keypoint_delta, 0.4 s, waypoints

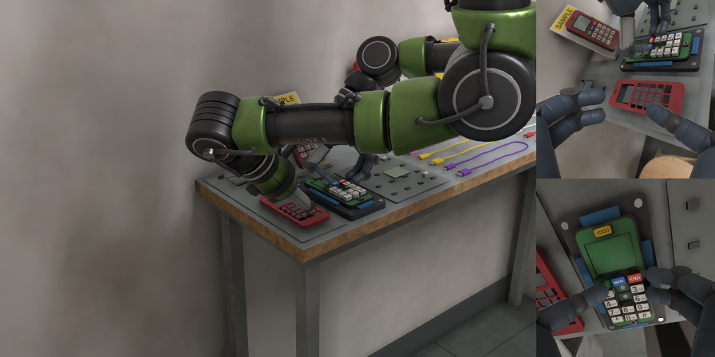R 118 514 1059, -3 100 -1, 89 3 45, 36, tips 0 -26 126, 12 28 131, -12 27 131. L 14 450 949, 19 52 84, 68 55 -49, 40, tips 0 29 130, 12 -28 131, -12 -28 131. Base. Camera 534, -1 42 91, 100 3 0

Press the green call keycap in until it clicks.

R500481502500501497516498505t500491508i500500500m500499500 L499500502500501500499501500t500500500i500500500m500500500 B500500500
